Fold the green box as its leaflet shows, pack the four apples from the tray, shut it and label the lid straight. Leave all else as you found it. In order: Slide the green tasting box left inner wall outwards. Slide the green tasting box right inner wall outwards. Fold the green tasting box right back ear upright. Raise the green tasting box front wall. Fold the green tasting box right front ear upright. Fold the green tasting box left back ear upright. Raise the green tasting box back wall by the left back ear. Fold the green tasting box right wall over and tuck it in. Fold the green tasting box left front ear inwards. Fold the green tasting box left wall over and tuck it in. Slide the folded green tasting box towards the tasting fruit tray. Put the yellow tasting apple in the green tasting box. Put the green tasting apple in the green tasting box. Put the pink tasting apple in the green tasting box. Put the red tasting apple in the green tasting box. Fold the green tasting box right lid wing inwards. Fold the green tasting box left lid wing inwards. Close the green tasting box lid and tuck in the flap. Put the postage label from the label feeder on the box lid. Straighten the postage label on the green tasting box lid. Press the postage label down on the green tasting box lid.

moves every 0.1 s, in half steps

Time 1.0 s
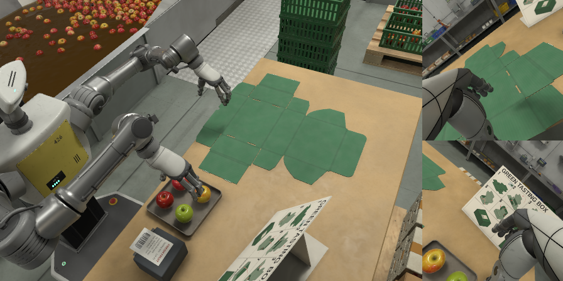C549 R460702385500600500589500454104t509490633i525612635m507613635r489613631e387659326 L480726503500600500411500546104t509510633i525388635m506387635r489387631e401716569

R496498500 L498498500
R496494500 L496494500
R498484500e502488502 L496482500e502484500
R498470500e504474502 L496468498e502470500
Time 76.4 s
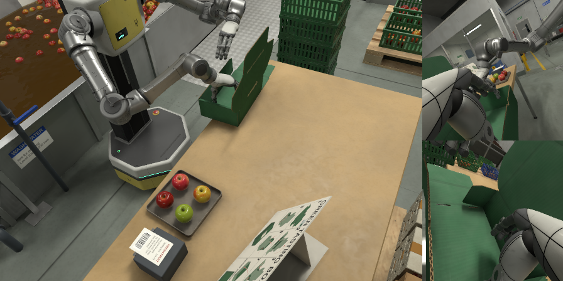C549 R493742518500600500595499530089t510499633i525604636m506604635r489604631e389711478 L489721570474586456511548587104t509510633i525387635m507387636r489387631e472729683

R496580498 L485558527483488488500
R498554498 L495566510484484480500
R498532500 L498558500486484479500
R498522500 L498544498490486483500
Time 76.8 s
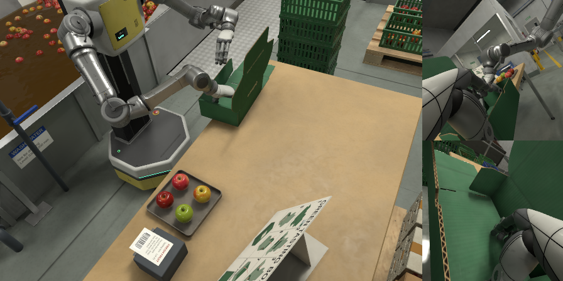C549 R494754518502600501595498530088t510499633i525604636m506603635r489604631e387717481 L489733573488582444509557582104t509510633i525387635m507387636r489387631e457740690

R496520500 L498524498495492489500
L500510496
Rt500500501m500502501
hold
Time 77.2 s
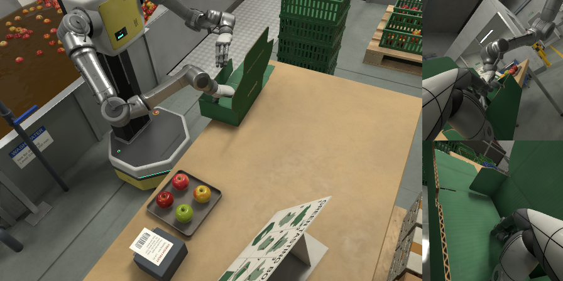C549 R494754518502600500595499530089t510498633i525604636m506602634r489604631e387717481 L489736572494581442509559581104t509510633i525387635m507387636r489387631e453742690

hold
Rm500504501
Rt500501500
Rm501504502 L496498498
Rm501505502
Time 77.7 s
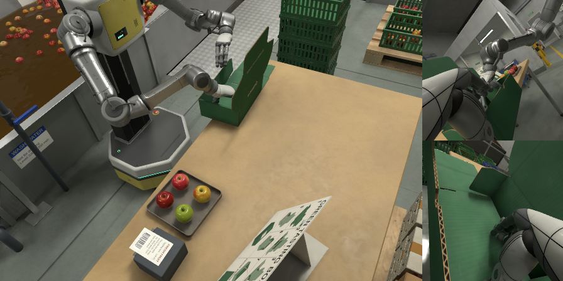C549 R494754518502600500595499530089t510498634i525604636m506602635r489604631e387717481 L489736572494581442509559581104t509510633i525387635m507387636r489387631e453742690

hold
Rt500501500
Rm500506501
L511502493
L532506483
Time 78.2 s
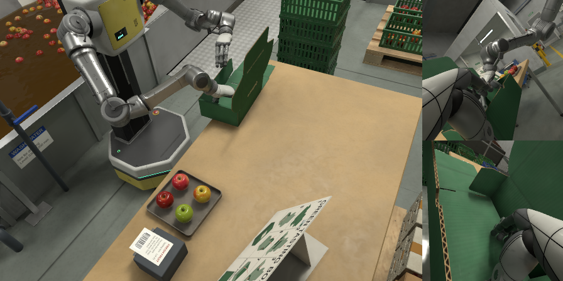C549 R494754518502600500595498530089t510498634i525604636m507602635r489604631e387717481 L489736572494581442509559581104t509510633i525387635m507387636r489387631e454742689

Rt500501500m500506501 L549506475498500500500e526496464
Rm500507501 L557502472
L552500467496502500500
L544502458496504500500
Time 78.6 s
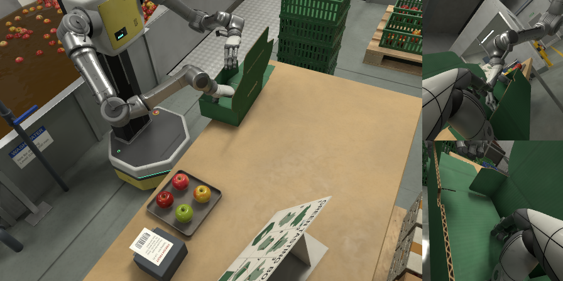C549 R494754518502600500595498530089t510498634i525604636m506602635r489604631e387717481 L500737566493580440509560580104t509510633i525387635m507387636r489387631e460741682

L533504449496506500500
Rm500508501 L522504444498510500500
L506506440500514500500
L492506441502516502500
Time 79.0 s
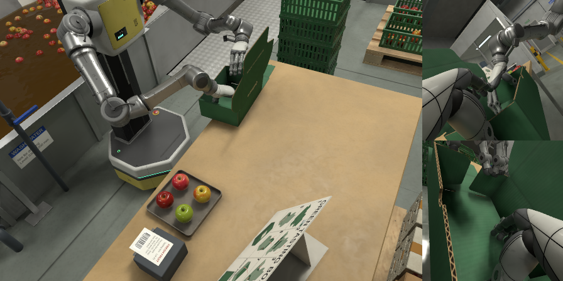C549 R494754518502600500595498530089t510498634i525604636m506602635r489604631e387717481 L504738555489579440515561578104t509511633i525387635m507387636r489387631e467738671

L477506443501518506500
Rm500509501 L467504448503520508500
L458504458503522510500
L451502467503522512500
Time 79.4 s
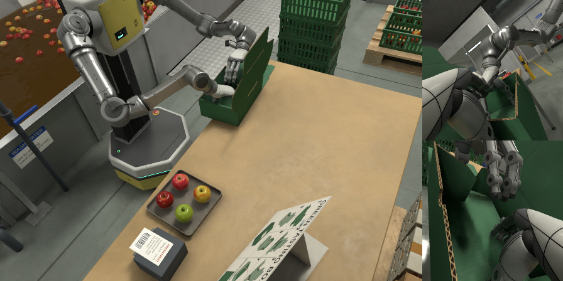C549 R494754518502600500595498530089t510498634i525604636m506602635r489604631e387717481 L498739545476579444522561576104t509511633i525387635m507387636r489387631e471736660

Rt500501501m500510500 L446502479503522510500
L441500488503520508500t500498501
L452500497501516508500
Ri500501500m500506500 L474500499
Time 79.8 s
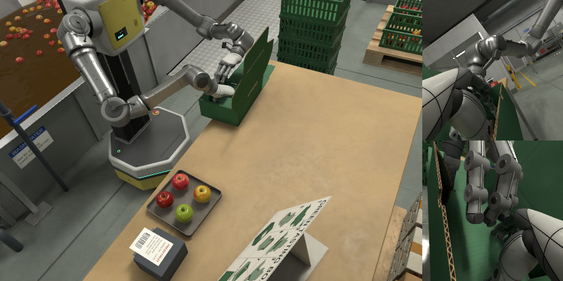C549 R494754518502600500595498530090t510499634i525604636m506606635r489604631e387717481 L486739542463578450529561574104t509511633i525387635m507387636r489387631e471736656

Rt500506500i500497500m500499500 L496486498t500498501
Rt500513501i500493501m500496500 L509458495500500500500
Rt500520501i500490501m500494501 L510432499500498496500
Rt500517501i500493501m500494501 L503424506499496490500t500499500
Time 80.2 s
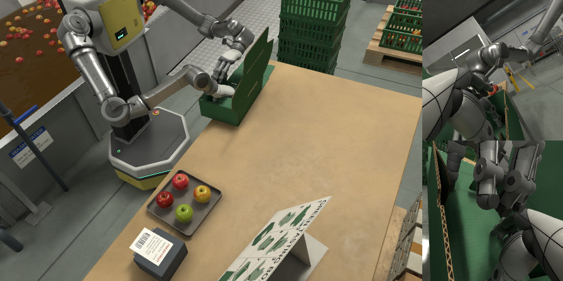C549 R494754518501600500595499530089t510499634i525601636m506606635r489604631e387717481 L487732542463578450530561574104t509509633i525387635m507387636r489387631e474734655

Rt500515501i500495501m500495501 L492424515497492486500
Rt500512501 L482424520496490481500
Rt500511501i500497500m500496501 L482438518496492483500t500501500
Rt500510501i500498500 L491468509
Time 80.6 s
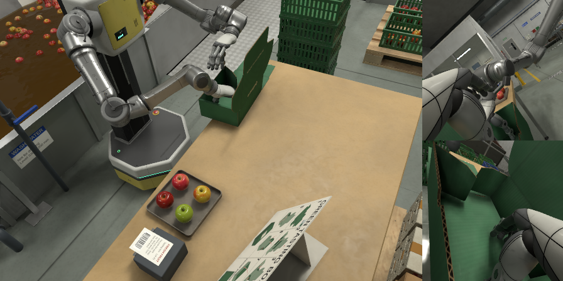C549 R494754518501600500595499530088t510499634i525600636m507606635r489604631e387717481 L485717545476581447533559574104t509509633i525387635m507387636r489387631e477730661

Rt500510501 Lt500501500
Rt500509500 L500502498500500500500
Rt500508500i500499500m500497500
Rt500507501
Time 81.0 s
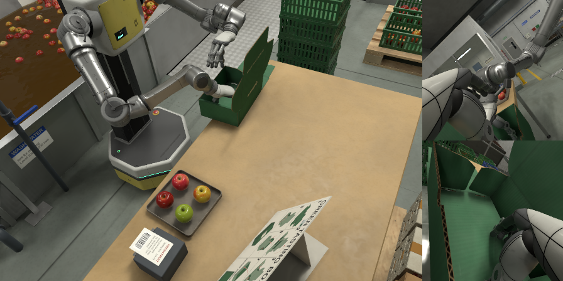C549 R494754518502600500595498530088t510499634i525600636m507605635r489604631e387717481 L484716545477581446533558574104t509510633i525387635m507387636r489387631e477730661

Rt500506501i500501500
Rt500504501
Rt500503501i500502500 L505500511
L513502531496498502500
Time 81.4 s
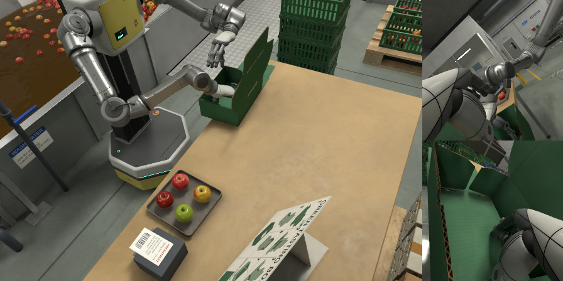C549 R494754518501600500595499530088t510499634i525600636m507605635r489604631e387717481 L485716546477581446533559574104t509510633i525387635m507387636r489387631e477730662

Rt500502500 L524506561494494501500e477516550
Rt500503500 L535510590490490501500
Rt500505501i500501500 L542512605490490501500
Rt500505501 L545514609490490503500
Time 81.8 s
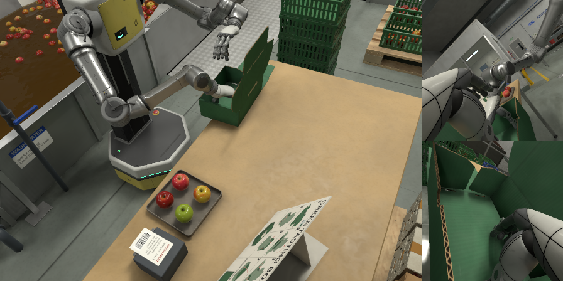C549 R494754518501600500595499530087t510499634i525600636m507604635r489604631e387717481 L492717563480577440528564572104t509510633i525387635m507387636r489387631e471733676

Rt500503501i500502500 L546514607490490503500
Rt500503500 L544516607490490501500
Rt500504500i500501499 L542522605490490501500
Rt500506501 L538532598488490503500
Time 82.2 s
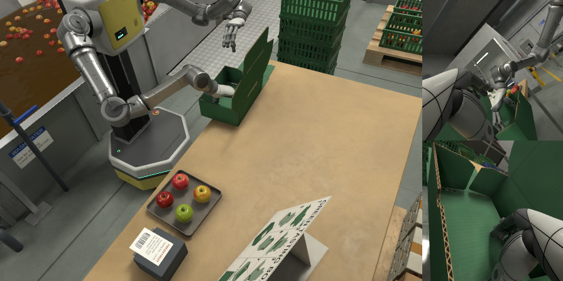C549 R494754518501600500595499530087t510499634i524600636m506604635r489604631e387717481 L501721585484572432522570568104t509510633i525387635m507387636r489387631e461735692

Rt500505501i500501500 L535544594485488505500
Rt500504501 L529556589485486505500
Rt500503500i500502500 L526566585485486505500
L522578579483486504500
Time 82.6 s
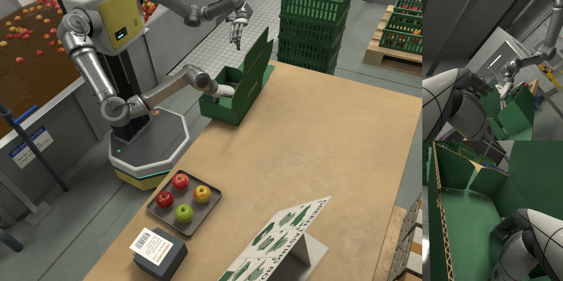C549 R494754518501600500595499530087t510499634i524600636m506604635r489604631e387717481 L508731604489563423514578562104t509510633i525387635m507387636r489387631e448740699

Rt500502500 L521588572483484506500
Rm500499501 L518596566483484506500
Ri500503500 L515600556483486504500
Rt500502501 L512604541486488503500
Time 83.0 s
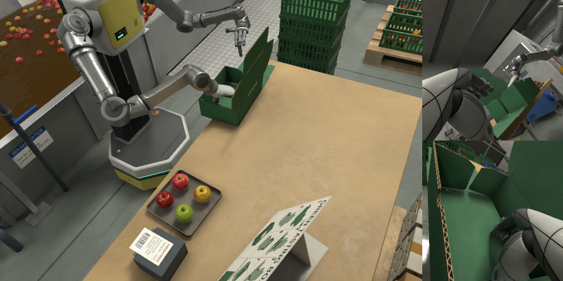C549 R494754518502600500595499530088t510498634i524601636m506604635r489604631e387717481 L512750618496552415504585552104t509510633i525387635m507387636r489387631e436747697

L512610523486492503500
L511616507488494501500
Rt500503500i500499500 L509606487490496501500
Rt500508500i500497500m500498500 L510588465494496501500
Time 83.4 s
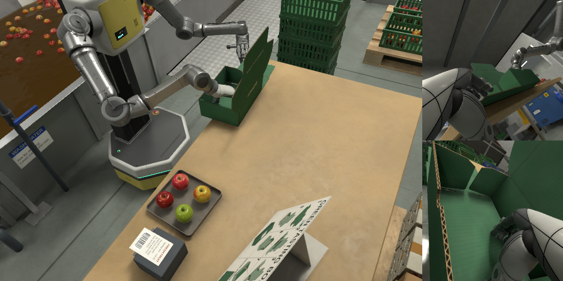C549 R494754518501600500595499530089t510498634i524603636m506603635r489604631e387717481 L515772620500542409501591542104t509510633i525388635m507387636r489387631e437752687

Rt500509501m500498501 L509562449496498500500
Rt500508501 L510532441
Rt500506501i500499500m500499501 L507510454
Rt500504501 L502500476
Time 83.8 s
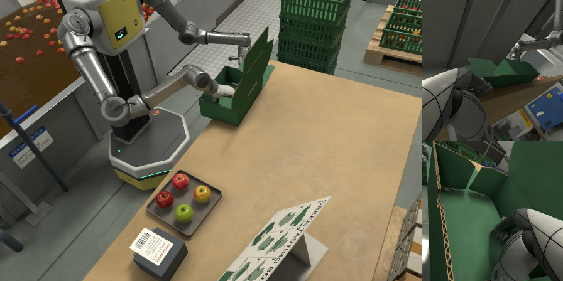C549 R494754518501600500595499530088t510498634i524601636m506604634r489604631e387717481 L517781610501540408501592540104t509510633i525388635m507387636r489387631e441753677

hold
Rt500503500i500501500
Rt500502500
Rm500500501 L500480500
